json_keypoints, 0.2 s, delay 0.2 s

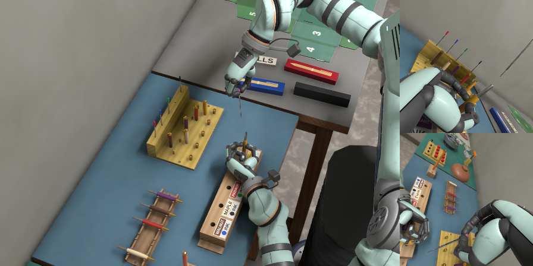R 439 -56 1087, -1 1 -100, 61 79 0, 0, tips 15 31 90, 16 44 92, 5 37 54. L 409 -36 933, -4 -100 -1, -100 4 6, 0, tips 15 -30 90, 16 -47 91, 6 -37 54. Base. Camera 319 777 1999, 15 -60 -78, -97 -24 0
{"right": {"points": [440.0, -57.0, 1206.9, 433.1, -64.1, 1086.9, 445.4, -48.3, 1086.9], "thumb": [14.9, 30.8, 90.3], "index": [16.2, 43.8, 92.0], "middle": [5.4, 37.3, 54.4]}, "left": {"points": [414.4, 84.3, 934.3, 399.5, -35.2, 933.6, 419.4, -36.0, 932.5], "thumb": [14.8, -29.9, 89.9], "index": [15.8, -47.3, 91.3], "middle": [5.6, -37.5, 53.9]}, "base": [0.0, 0.0, 0.000]}

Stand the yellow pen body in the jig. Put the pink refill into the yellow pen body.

{"right": {"points": [440.3, -57.1, 1206.7, 433.2, -64.3, 1086.7, 445.7, -48.2, 1086.8], "thumb": [15.6, 34.7, 88.3], "index": [16.4, 40.5, 90.1], "middle": [5.3, 37.5, 55.1]}, "left": {"points": [414.7, 84.2, 929.4, 399.7, -35.3, 929.2, 419.7, -36.2, 928.0], "thumb": [14.8, -32.7, 88.4], "index": [16.1, -44.7, 89.9], "middle": [5.6, -37.0, 54.5]}, "base": [0.0, 0.1, 0.000]}
